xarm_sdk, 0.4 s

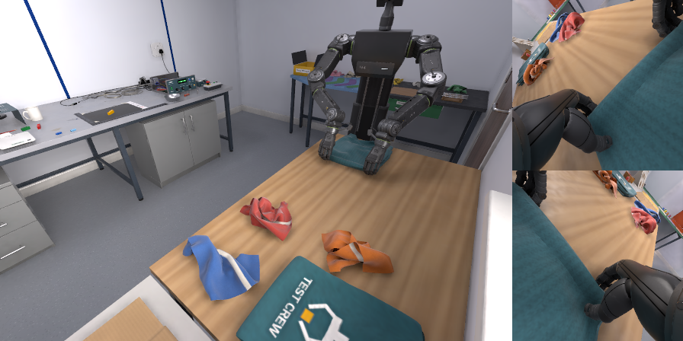R 601 -62 797, -19 0 -98, 98 -1 -19, 30, tips 13 20 104, 17 61 105, 3 62 105, -11 62 102, -23 63 92. L 634 140 797, -18 6 -98, -94 28 19, 35, tips 13 -16 105, 18 -63 105, 4 -64 105, -10 -62 102, -23 -63 92. Base. Camera 1708 201 1412, -71 -45 -54, -52 85 -3
right.set_servo_cartesian([601.4, -61.7, 796.7, -169.0, 0.1, 89.6])
right.set_gripper_position(312)
right.move_thumb(12.8, 19.6, 104.1)
right.move_index(17.5, 61.3, 105.1)
right.move_middle(3.4, 62.3, 105.1)
right.move_ring(-10.8, 61.8, 102.5)
right.move_little(-23.3, 63.4, 91.5)
left.set_servo_cartesian([634.2, 140.0, 796.8, 169.0, 0.1, -106.4])
left.set_gripper_position(367)
left.move_thumb(12.6, -15.9, 104.6)
left.move_index(17.7, -62.8, 105.1)
left.move_middle(3.5, -63.7, 105.4)
left.move_ring(-10.4, -61.5, 102.3)
left.move_little(-23.1, -63.4, 92.0)
base.move(0.0, 0.0, 0.0)

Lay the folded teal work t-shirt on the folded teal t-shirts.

right.set_servo_cartesian([594.2, -61.3, 796.8, -169.2, 0.1, 89.5])
right.set_gripper_position(80)
right.move_thumb(14.0, 37.5, 99.0)
right.move_index(17.6, 50.8, 103.1)
right.move_middle(3.4, 56.4, 103.6)
right.move_ring(-10.5, 55.4, 102.4)
right.move_little(-23.0, 58.1, 91.5)
left.set_servo_cartesian([627.9, 142.3, 796.5, 169.0, 0.0, -106.4])
left.set_gripper_position(0)
left.move_thumb(14.8, -42.8, 97.3)
left.move_index(16.8, -46.7, 102.1)
left.move_middle(3.6, -53.4, 103.5)
left.move_ring(-10.4, -53.9, 102.3)
left.move_little(-23.1, -55.6, 92.0)
base.move(0.1, 0.2, 0.0)
